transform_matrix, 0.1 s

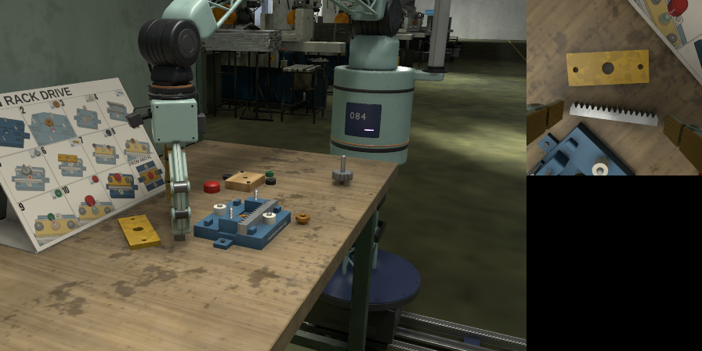R 1065 -154 24, 0 0 -100, -78 -62 0, 170. Base. Camera 1849 387 401, -87 -39 -30, -41 91 1
matrix: 0.622 -0.783 -0.003 1.065 -0.783 -0.622 -0.001 -0.154 -0.001 0.003 -1.000 0.024; gripper: 0.170
base: 0.000 0.000 0.000

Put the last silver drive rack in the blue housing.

matrix: 0.622 -0.783 0.001 1.065 -0.783 -0.622 -0.002 -0.154 0.002 0.000 -1.000 0.015
